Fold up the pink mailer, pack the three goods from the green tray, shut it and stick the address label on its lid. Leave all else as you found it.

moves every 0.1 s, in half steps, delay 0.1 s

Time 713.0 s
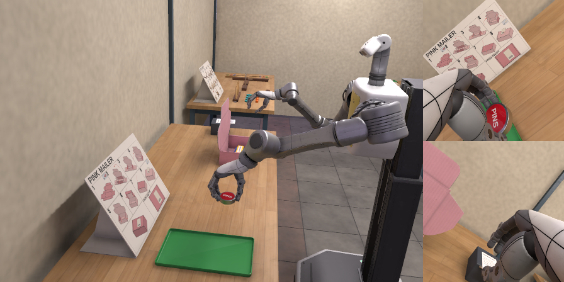C520 R560636772448585512418447520032t515527634i525575635m507575636r489575632e674663759 L513645542500600499597500477049t513485634i525420635m507419635r489425631e611566494

L505494612t501487498
L505492612t501487498
L508496612t501487499
L508494612t501487499
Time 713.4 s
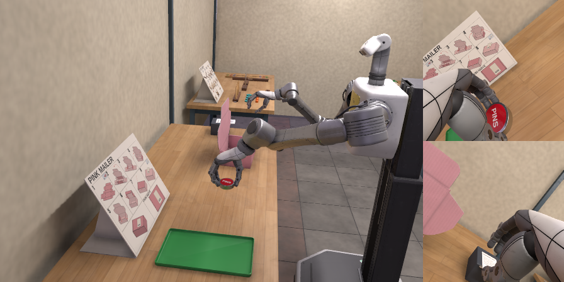C520 R560637772448585512418447520032t515527634i525575635m507575636r489575632e675663759 L513644562500600500597500477049t513485634i525420635m507419636r489425631e603568497

L508494612t501488499
L509494613t501487498e427522546
L513496611t501487498e427524549
L515496612t501487498e425526558
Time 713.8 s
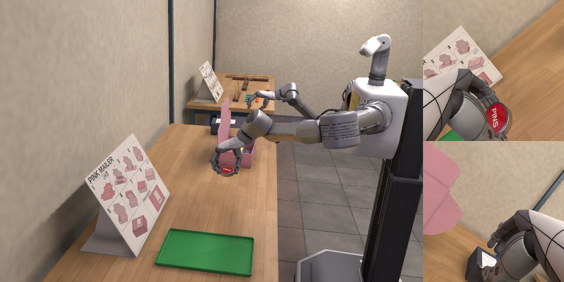C520 R560637772448585512418447520032t515527634i525575635m507575636r489575632e675663759 L515643586500600500597500477049t513485634i525420635m507419636r489425631e589574505

L516496611t501488499e426528563
L519496610e428524570
L520496609e431520576
L523498608e433520582
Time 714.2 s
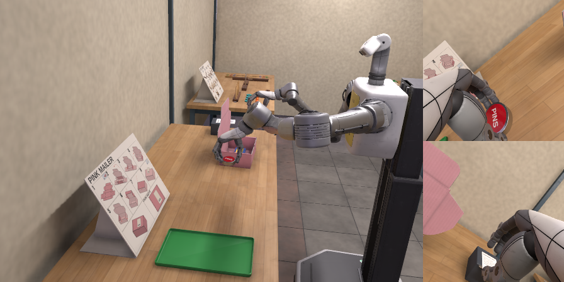C520 R560637772448585512418447520032t515527634i525575635m507575636r489575632e675663759 L518643613500600500597500477049t513485634i525420635m507419636r489425631e570580522

L525496610e437520591
L526496608e443518590
L529500608e448518597
L529498608e452516600
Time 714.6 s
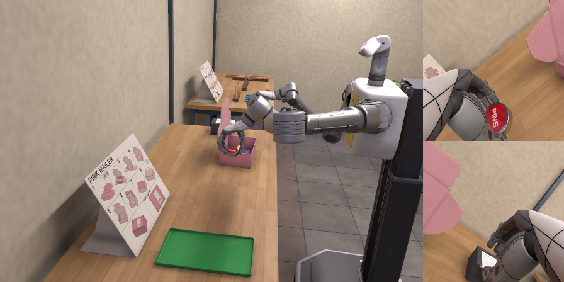C520 R560637772448585512418447520032t515527634i525575635m507575636r489575632e674664759 L523643637500600500597500477049t513485634i525420635m507419635r489425631e557584541

L530500606e458514603
L530500606e465512608
L530502606e470512610
L524502607e479512612
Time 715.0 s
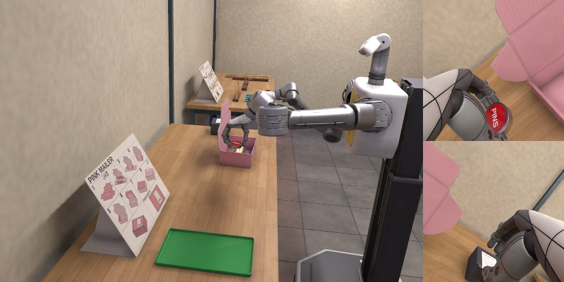C520 R560637772448585512418447520032t515527634i525575635m507575636r489575632e675663759 L529643657500600500597500477049t513485634i525420635m507419635r489425631e551585558

L523506606e486512612
L519508608e495514611
L515516605e502518609
L509530594e507524596
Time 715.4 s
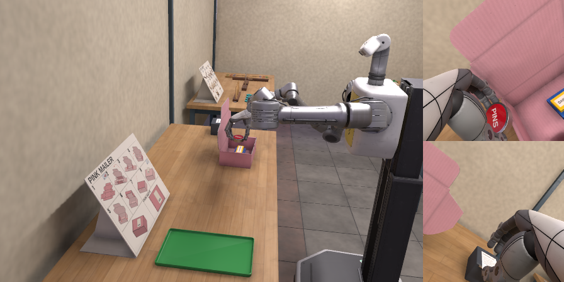C520 R560637773448585512418447520032t515527634i525575635m507575636r489575632e675663759 L533645681500600499597499477049t513485634i525420635m507419635r489425631e548588583

L504544578
L504554547
L503552515
L500532497
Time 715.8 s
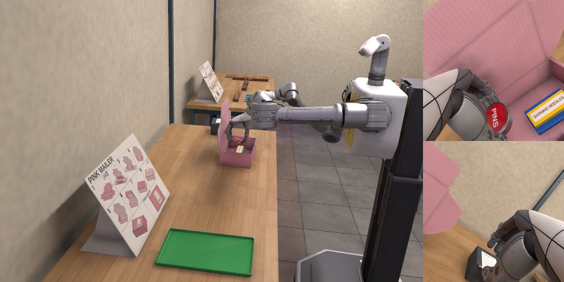C520 R560637773448585512418447520032t515527634i525575635m507575636r489575632e674664759 L534656695500600499597499477049t513485634i525420635m507419635r489425631e550596600

L499508494
Lt502487499i499506499m500507498
hold
hold
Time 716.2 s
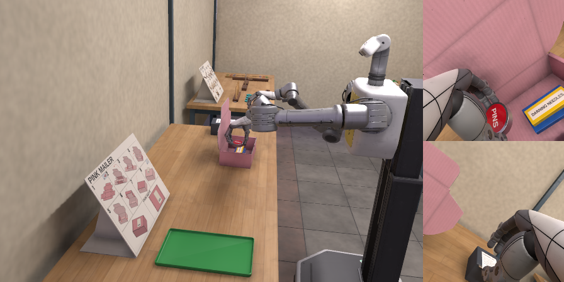C520 R560637772448585512418447520032t515527634i525575635m507575636r489575632e674664759 L533658695500600500597500477049t513485634i525420635m507419635r489425631e550597600

hold
L501500496
L501500493
hold
hold
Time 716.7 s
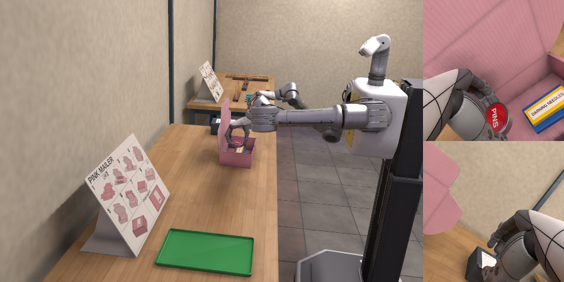C520 R560637773448585512418447520032t515527634i525575635m507575636r489575632e674664759 L533658695500600500597500477049t513485634i525420635m507420635r489425631e550597599

hold
L503526497
L503558497e506534505
L501574496e508542506
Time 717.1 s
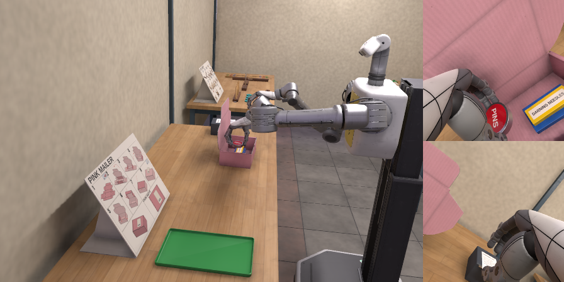C520 R560637773448585512418447520032t515527634i525575635m507575636r489575632e674664759 L533660694500600500597500477049t513485634i525420635m507420635r489425631e550598599

L501574498e509544508
L503564497
L503548497
L503526497
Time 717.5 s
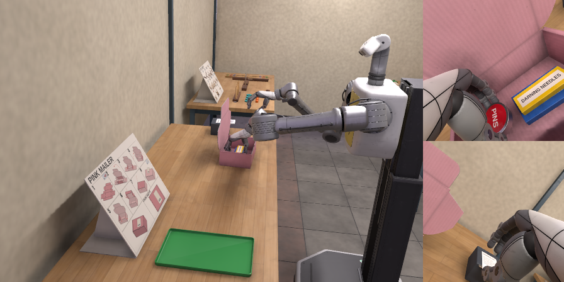C520 R560637773448585512418447520032t515527634i525575635m507575636r489575632e675663759 L533677694500600500597500477049t513485634i525420635m507420635r489425631e552609600

L503514497t502490500i499504500m500505499
Lt501497500i500501500m500502500
L501500498t500501500i500499500m500499500
Lr500499500
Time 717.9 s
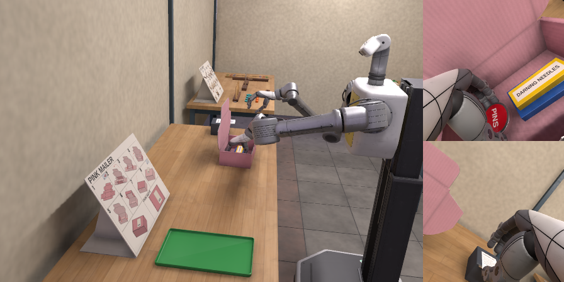C520 R560637773448585512418447520032t515527634i525575635m507575636r489575632e675663759 L533680694500600500597500477051t512487634i525419635m507419636r489425631e553610600

Li500499500m500499500r500498500
Lt500501500i500499500m500499500
Lt500503500i500497500m500497500r500496500
Lt499506500i500492500m500492500r500492500
Lt499506500i500490500m500490500r500487500
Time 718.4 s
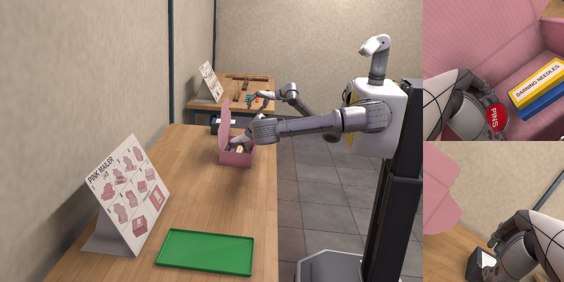C520 R560637773448585512418447520032t515527634i525575635m507575636r489575632e675663759 L533680694500600500597500477055t512488634i525417635m507417635r489423631e553610600

Lt500502500r500486500
Lt500499500r500491500
hold
hold
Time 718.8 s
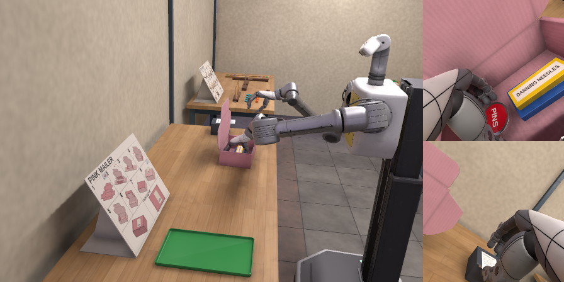C520 R560637773448585512418447520032t515527634i525575635m507575636r489575632e675663759 L533680694500600500597500477069t512492634i525408635m507407635r489407632e553610600

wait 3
L501494498
L501476498
L503454497
L503424497e490452500
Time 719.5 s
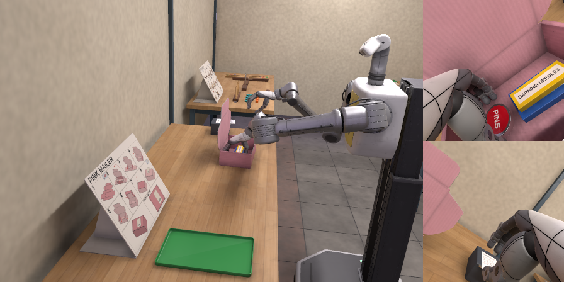C520 R560637773448585512418447520032t515527634i525575635m507575636r489575632e675663759 L533677694500600500597500477068t512491634i525408635m507407635r489407631e553609600

L501404498e488438498
L501404498e490438500
L501416493t500498500i500502500m500502500r500502500
L499422473t501495500i500505500m500505500r500505500
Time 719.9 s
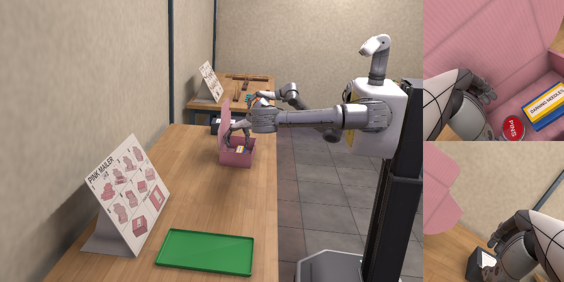C520 R560637773448585512418447520032t515527634i525575635m507575636r489575632e675664759 L533656694500600500597500477067t512491634i525408635m507407635r489407631e550595598

L495426449t501492500i500509500m500509500r500508500
L493440425t502490500i500510500m500510500r500510500
L493458413t502489500i500511500m500511500r500511500e494472418
L492472414t502490500i500505500m500505500r500505500e497478421
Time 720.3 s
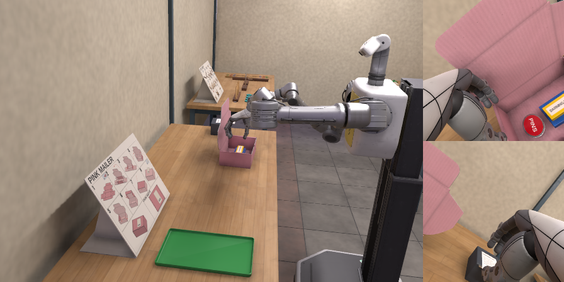C520 R560637772448585512418447520032t515527634i525575635m507575636r489575632e675663759 L532644680500600500597500477045t514480634i525420635m507419636r489419632e548588584

L494480428t500497500i500505500m500505500r500505500e500484433
L498490458t500497500i500503500m500504500r500504500
L500496484i500502500m500502500
Lt500493498i499504499m500502499
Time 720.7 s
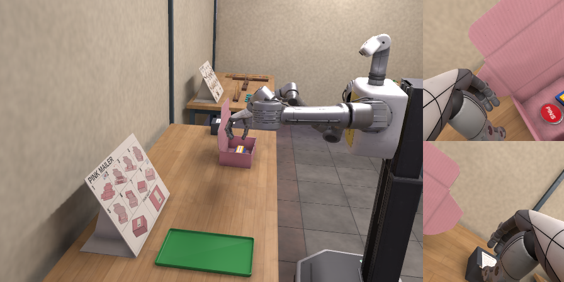C520 R560637772448585512418447520032t515527634i525575635m507575636r489575632e675663759 L531641671500600500597500477035t514475634i525424635m507424636r489424632e548586575

Lt500499500i500501500m500501500
hold
B494494500
B484484500
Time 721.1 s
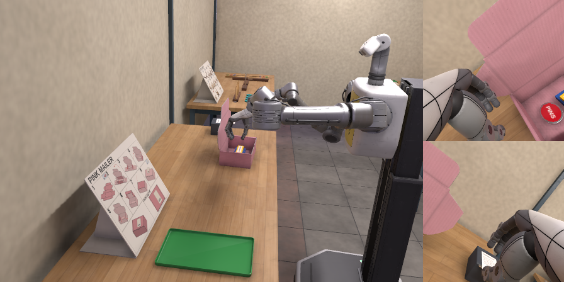C520 R560637773448585512418447520032t515527634i525575635m507575636r489575632e676663760 L531642671500600500597500477032t515474634i525426635m507425635r489425631e549586576

R507498501500500500500 B473472501
B465464501
B460460500
B461461500
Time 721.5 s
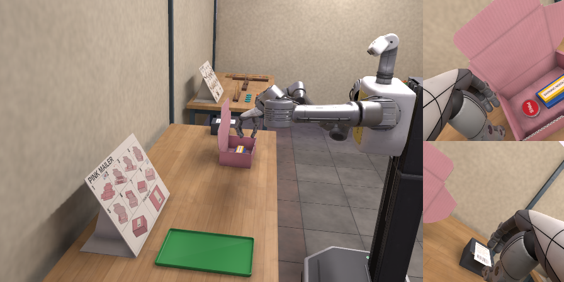C520 R575637781448585512417447520032t515527634i525575635m507575636r489575632e687663767 L546641680500600500597500477032t515474634i525426635m507425635r489425632e561586582

R497498497 B465465500
B472472500
B483482500
hold
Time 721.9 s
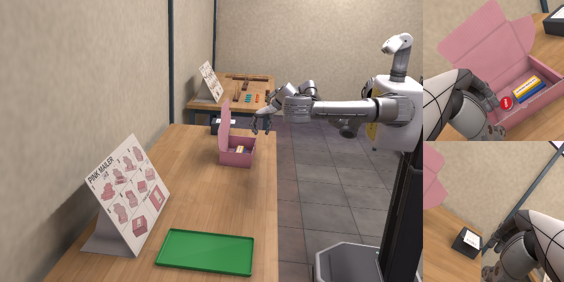C520 R593637793448585512418447520032t515527634i525575635m507575636r489575632e706663779 L564641691500600500597500477032t515474634i525426635m507425635r489425631e580586595

hold
hold
hold
hold
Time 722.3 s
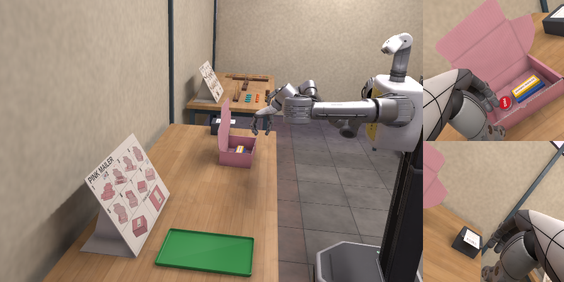C520 R591637792449585512417447520032t515527634i525575635m507575636r489575632e706663779 L562642690500600500597500477032t515474634i525426635m507425635r489425631e580586595

hold
L501498498
hold
hold
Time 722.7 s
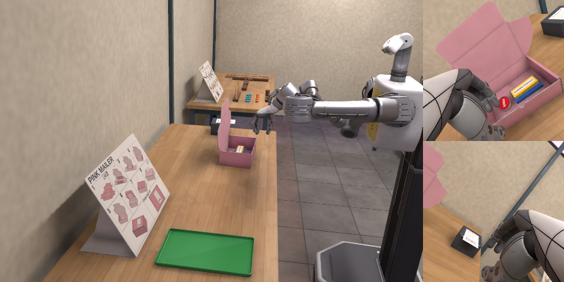C520 R592637793448585512417447520032t515527634i525575635m507575636r489575632e706663779 L563642691500600500597500477032t515474634i525426635m507425635r489425631e580586595

hold
R485482470500500497500t500501500i500499500m500499500r500499500 L493500492499516502500t500499500i500501500m500501500r500501500
R467466440499498494500r500498500 L483502489499530502500
R453456418501498493500t500507499i500497499m500498499 L475502483500536503500t500499500
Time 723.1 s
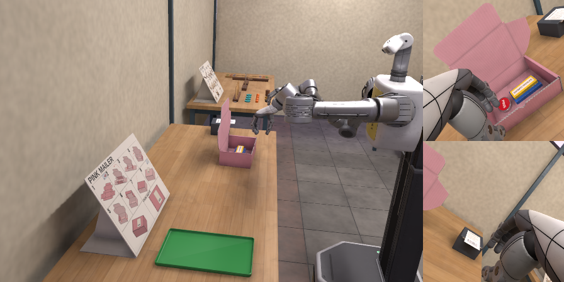C520 R589634787450586511416449519031t515527634i525574635m507574636r489574632e699662780 L561642690499600499594500467031t515473634i525426635m507426635r489425631e581586592

R449452413499498492500t500501500i500499500m500498500 L475502483500536503500t500499500
R448450412499498492500t500502500i500498500 L478502482500538503500
R451450414499498492500t500507498i500495499m500497499 L479502485499538502500
R449452413499498492500t500499500i501500500m499500500 L480502486499536502500
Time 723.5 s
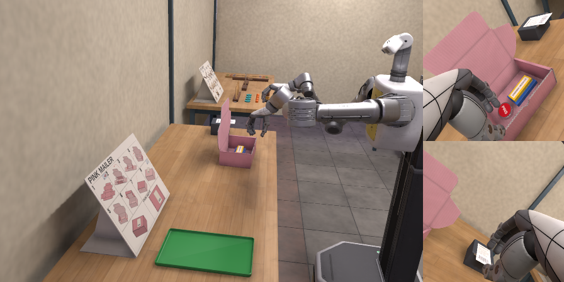C520 R579625771455589511414453519026t515530634i525572635m507572635r489573632e683658780 L556643687498600499584501445030t515473634i525426635m507426635r489426631e582586585

R448452412498498493500i500501501m500501500 L480502486502536501500
R448452412498498493500i500502501 L478504482502536501500
R447450413499498492500 L480504484499536502500
R445452415499498492500 L479502485499536502500
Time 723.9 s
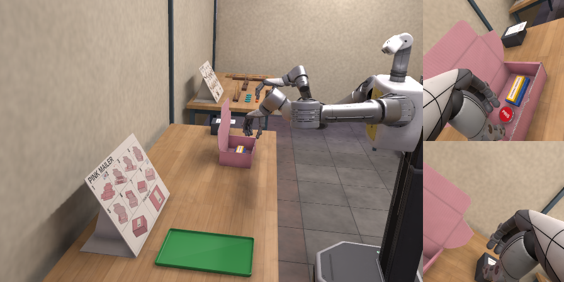C520 R568616752460591509411459518027t515529634i525572636m507572635r489573632e659650776 L551644684496600499566502425030t515473634i525426635m507426635r489426631e583585578

R445454415499498492500 L480502486499536502500e503476493
R444454416498498493500 L479504485500536503500e503474493
R441454417498496493500 L480502486500538503500e501482498
R439458420498496493500 L480504486499536502500e500484503
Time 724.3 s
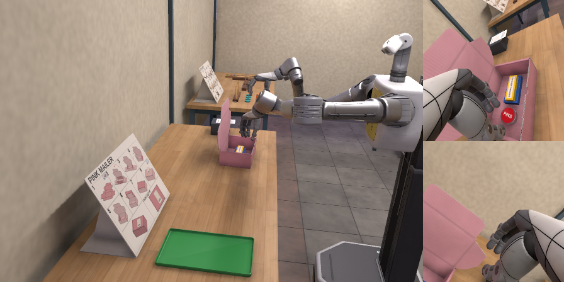C520 R555606734466594508408465518027t515529634i525572636m507572635r489573632e637638765 L547645682495600499543501410030t515473634i525426635m507426635r489426631e584580575

R432462425498498493500 L479504488499536502500
R422470434498498493500 L480508486499536502500
R413476445498498493500 L480508486499536502500
R408488462499498494500 L483512489497538503500
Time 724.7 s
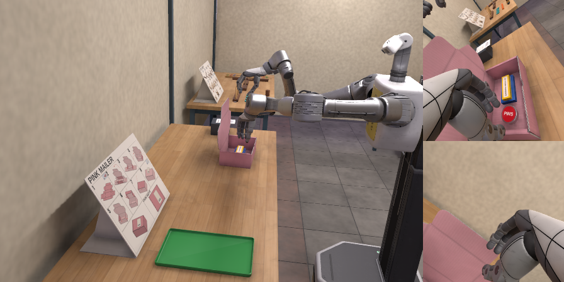C520 R539599719472596507406472516027t515529634i525572636m507572635r489573632e622625752 L542647679493600500517501402030t515473634i525426635m507426635r489426631e584578576

R407502479500498497500 L486514492499538504500
R427518492 L491520495499538502500
R453526498499500502500 L495522496499536502500
R480520502 L502528501499528502500
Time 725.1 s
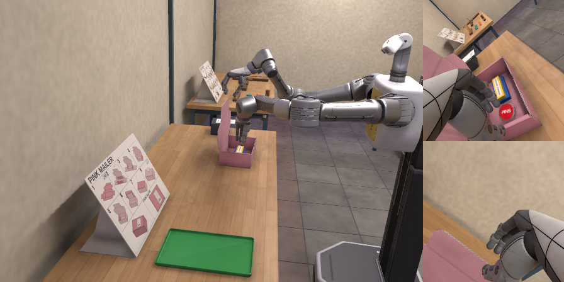C520 R522601714476597506404475516027t515529634i525572636m507572635r489573632e615615744 L538651677492600502490501401030t515473634i525427635m507426635r489426631e583583578

L503530500499520502500
R503500503 L504522501
hold
hold
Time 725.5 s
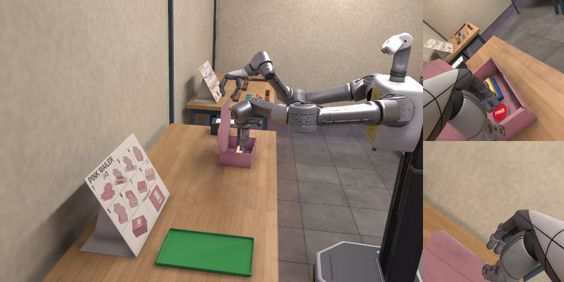C520 R520603714475597506405475516027t515529634i525572636m507572635r489573632e615616743 L538656677492600502477500403030t515473634i525427635m507426635r489426631e583589581

hold
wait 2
R503496503 L503496503e498498509
Le498498509
L503498503
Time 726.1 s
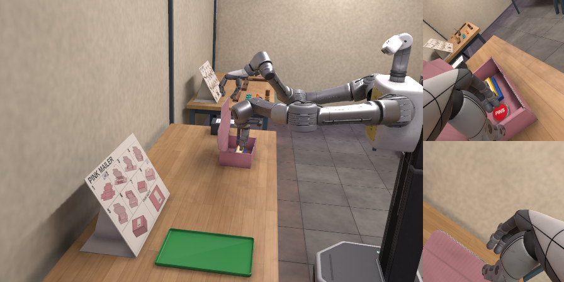C520 R520603714475597506405475516027t515529634i525572636m507572635r489573632e615616743 L538656677492600502478500403030t515473634i525426635m507426635r489426631e582588581

hold
hold
R496520502500500497500 L503518500
R490544502499500494500 L504536501t500498500i500502500m500502500r500502500
R493556502498500496500 L503548500t501495500i500505500m500505500r500505500
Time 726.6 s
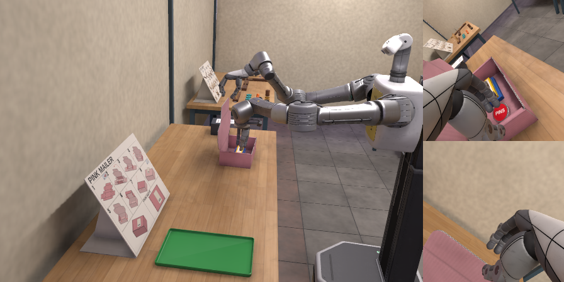C520 R519605714477597506404476516027t515529634i525572636m507572635r489573632e616618742 L538659678492600502478500403030t515473634i525427635m507427635r489426631e582591582

R499552502t500501501i500498500m500498500r500498500 L503546500t501495500i500505500m500505500r500505500
R504542501t501504501i500494500m500495500r500494500 L504536501t501495500i500505500m500505500r500505500
R506528499t501505500 L504522501t501496500i500505500m500505500r500505500e500512510
R504514501t501506500i500494500m500495500r500494500 Lt501496500i500505500m500505500r500505500
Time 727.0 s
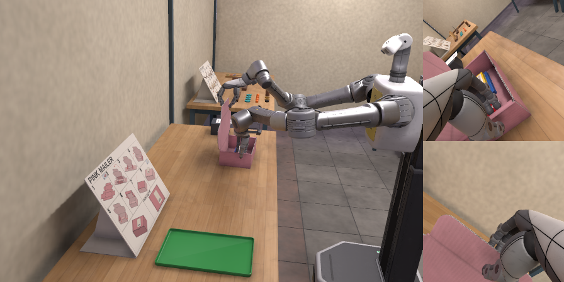C520 R518615714478597505404477516024t515530635i525570636m507570635r489571632e618623743 L538667678492600502478500403019t516467634i525432635m507432635r489431631e582595583

Rt501505500i500494500m500495500r500494500 L502500501t501496500i500505500m500506500r500506500
Rt501504500i500494500m500495500r500494500 Lt501496500i500505500m500506500r500506500
Rt501505500i500494500m500495500r500494500 Lt501496500i500505500m500506500r500506500
R503498500t501505500i500494500m500495500r500494500 Lt500501500i500506500m500501500r500506500
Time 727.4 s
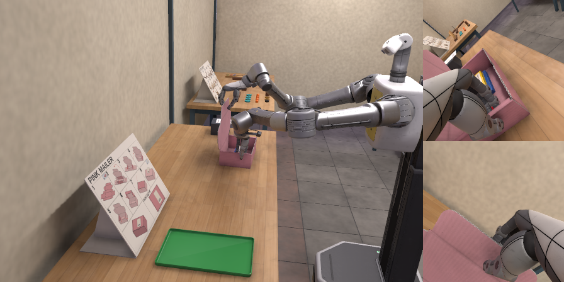C520 R519617714478597505404477516010t516537634i525562636m507564635r489563632e618624743 L538668678492600502478500403008t516463634i525438636m507439636r489438632e582595583

Rt501505500i500494499m500495500r500494500 Lt501493498i499504498m499503498r500502499
R510498498501500508500t501505500m500495500 Lt502478492i498510495m499506496r500504498
R518500497505500517500t501507498i499494498m500499499r500496499e517524517 Lt504465484i497515492m499510495r500505498
R521500496505500519500t502521491i497488495m499496497r500496498 Lt505464482i497518491m500510495r500505498
